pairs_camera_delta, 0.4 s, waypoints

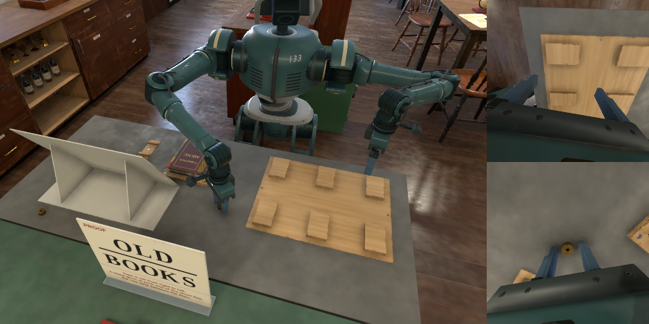R -72 137 1055, 0 74 67, -51 -58 63, 40. L 404 -8 1027, 0 73 68, -47 60 -65, 110. Base. Camera 820, 1 -74 -67

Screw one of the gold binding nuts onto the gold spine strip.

R: position x=+0 y=+0 z=+0 grip=-40 | L: position x=+0 y=+0 z=+0 | base forward=+0 left=+0 turn_left=+0.0
